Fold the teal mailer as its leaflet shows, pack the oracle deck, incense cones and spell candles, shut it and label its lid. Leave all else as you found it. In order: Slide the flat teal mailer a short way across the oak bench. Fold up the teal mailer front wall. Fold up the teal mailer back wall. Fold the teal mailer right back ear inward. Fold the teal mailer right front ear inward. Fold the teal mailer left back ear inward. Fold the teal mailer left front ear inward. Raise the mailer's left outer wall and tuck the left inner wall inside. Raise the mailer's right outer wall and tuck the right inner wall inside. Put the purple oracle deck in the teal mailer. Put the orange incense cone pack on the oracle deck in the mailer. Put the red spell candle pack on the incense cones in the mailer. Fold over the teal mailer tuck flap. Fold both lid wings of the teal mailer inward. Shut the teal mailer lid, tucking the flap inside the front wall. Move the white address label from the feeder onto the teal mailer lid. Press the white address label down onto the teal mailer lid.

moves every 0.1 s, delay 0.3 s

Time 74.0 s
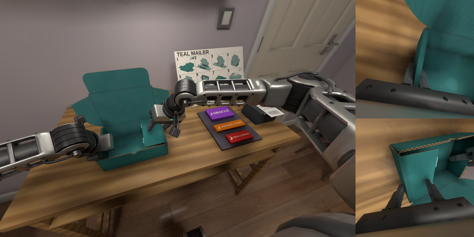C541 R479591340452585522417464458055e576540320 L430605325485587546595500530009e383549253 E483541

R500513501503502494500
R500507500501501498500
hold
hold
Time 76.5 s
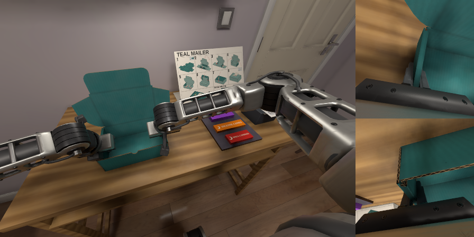C541 R484602342485586548405500470009e563540323 L430606325486588546595500530009e383549254 E483541

R500521500
R501519500
R501519500
R501519500
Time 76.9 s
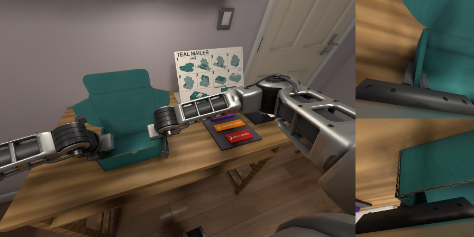C541 R484605343484586548405500470010e562542323 L430606325485588546595500530009e383549254 E483541

hold
hold
hold
R500517500500500500521 L500500502502500501521
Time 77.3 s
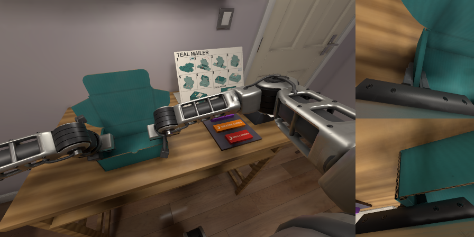C541 R484605343485587547405500470010e562542323 L430606325485588546595500530009e383549254 E483541

R501506500 L500496502
R501493501 L500490501502501501518
R500477502 L500478497
R500462501502501501540 L501465493501499499505
